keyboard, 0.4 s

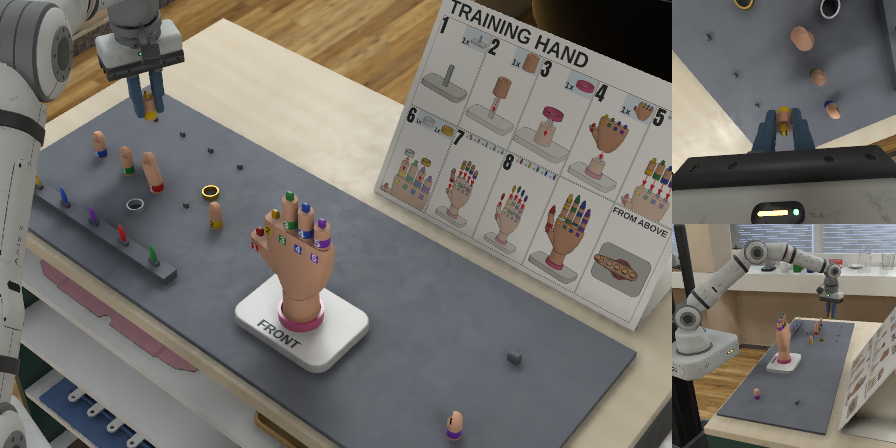R -272 935 1253, 0 100 0, -90 0 -43, 18. Camera 1906, 0 68 73, 100 0 0

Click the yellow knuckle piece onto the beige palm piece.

> d15 r33 s24 e17 x18
